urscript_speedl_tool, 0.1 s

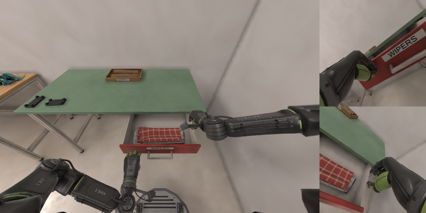R 178 484 348, 0 98 21, 1 -21 98, 28, tips 15 25 124, 21 68 126, 4 68 125, -13 69 122, -28 71 109. L -120 629 232, -1 71 70, -1 70 -71, 0, tips 15 -42 124, 22 -51 126, 4 -51 125, -12 -51 122, -28 -53 109. Base. Head 0 45. Camera 1419, 0 71 71, 100 0 0

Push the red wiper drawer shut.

speedl(in_tool([0.000, 0.000, 0.000, 0.00, 0.00, 0.00]), a=5) # right
rq_move(180) # right
set_thumb([0.000, 0.000, 0.000]) # right
set_index([0.000, 0.000, 0.000]) # right
set_middle([0.000, 0.000, 0.000]) # right
set_ring([0.000, 0.000, 0.000]) # right
set_little([0.000, 0.000, 0.000]) # right
speedl(in_tool([0.002, -0.028, 0.027, 0.00, 0.00, 0.00]), a=5) # left
rq_move(254) # left
set_thumb([0.000, 0.000, 0.000]) # left
set_index([0.000, 0.000, 0.000]) # left
set_middle([0.000, 0.000, 0.000]) # left
set_ring([0.000, 0.000, 0.000]) # left
set_little([0.000, 0.000, 0.000]) # left
set_base([0.000, 0.000, 0.00])
set_head([0.00, 0.00])
